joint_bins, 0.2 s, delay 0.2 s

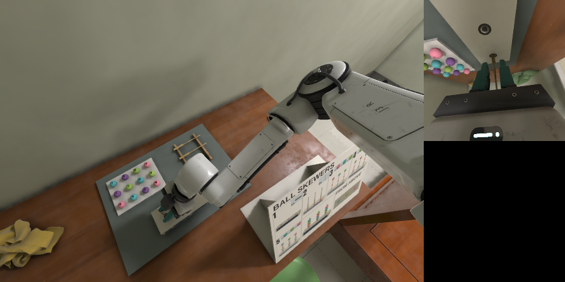R joints 38 69 -136 121 36 -29 13, 634 254 83, -4 61 -79, -100 -8 -1, 24. Torso joints 563. Base. Head -30 60. Camera 500 162 667, 43 -25 -87, -50 -87 0

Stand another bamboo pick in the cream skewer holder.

129 141 136 145 137 121 142 66 128 128 128 128 128 128
